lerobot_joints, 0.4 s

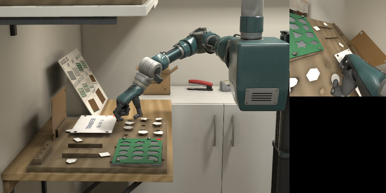R joints 102 74 -117 123 66 -42 30, 472 -204 61, 0 0 -100, 87 49 0, 27, tips 16 18 107, 16 75 107, 7 44 74, -10 40 66, -21 39 59. Torso joints 715. Base. Camera 332 1579 571, 4 -97 -23, -100 -4 -1
{"j1.pos": 101.9, "j2.pos": 74.0, "j3.pos": -116.7, "j4.pos": 123.4, "j5.pos": 66.1, "j6.pos": -41.8, "j7.pos": 30.2, "grip.pos": 28, "thumb_x.pos": 16.1, "thumb_y.pos": 18.1, "thumb_z.pos": 106.8, "index_x.pos": 16.2, "index_y.pos": 75.4, "index_z.pos": 107.5, "middle_x.pos": 6.6, "middle_y.pos": 44.0, "middle_z.pos": 74.1, "ring_x.pos": -9.7, "ring_y.pos": 40.4, "ring_z.pos": 65.8, "little_x.pos": -21.4, "little_y.pos": 39.2, "little_z.pos": 59.5, "t1.pos": 715.1, "forward.pos": 0.0, "left.pos": 0.0, "turn_left.pos": 0.0}

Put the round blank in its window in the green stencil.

{"j1.pos": 100.8, "j2.pos": 75.6, "j3.pos": -117.6, "j4.pos": 119.7, "j5.pos": 72.3, "j6.pos": -38.0, "j7.pos": 18.0, "grip.pos": 28, "thumb_x.pos": 16.2, "thumb_y.pos": 18.2, "thumb_z.pos": 106.6, "index_x.pos": 16.0, "index_y.pos": 75.1, "index_z.pos": 107.3, "middle_x.pos": 6.6, "middle_y.pos": 44.1, "middle_z.pos": 74.1, "ring_x.pos": -9.7, "ring_y.pos": 40.5, "ring_z.pos": 65.9, "little_x.pos": -21.1, "little_y.pos": 39.3, "little_z.pos": 59.5, "t1.pos": 715.0, "forward.pos": 0.1, "left.pos": -0.1, "turn_left.pos": 0.0}
